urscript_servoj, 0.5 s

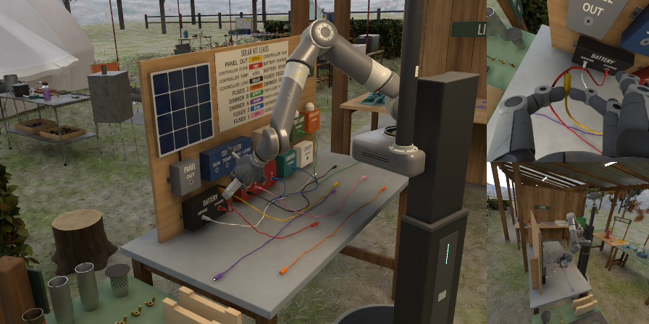R joints -49 47 34 110 92 -58 48, 337 581 217, 59 31 -75, 55 -83 8, 5, tips 0 -17 159, 30 94 176, 0 12 161, -30 95 177. Torso joints 897. Base. Camera -923 1364 851, 78 -53 -33, -57 -82 -4
servoj([-0.8593, 0.8183, 0.5928, 1.9236, 1.6109, -1.0109, 0.8303])
rq_move(246)
set_thumb([0.000, -0.017, 0.159])
set_index([0.030, 0.094, 0.176])
set_middle([0.000, 0.012, 0.161])
set_ring([-0.030, 0.095, 0.177])
set_torso([0.897])
set_base([0.000, 0.000, 0.0000])

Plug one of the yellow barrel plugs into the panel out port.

servoj([-0.7839, 0.9409, 0.6295, 1.5717, 1.9907, -1.0476, 0.5910])
rq_move(255)
set_thumb([0.000, -0.004, 0.151])
set_middle([0.000, -0.009, 0.149])
set_ring([-0.030, 0.094, 0.176])
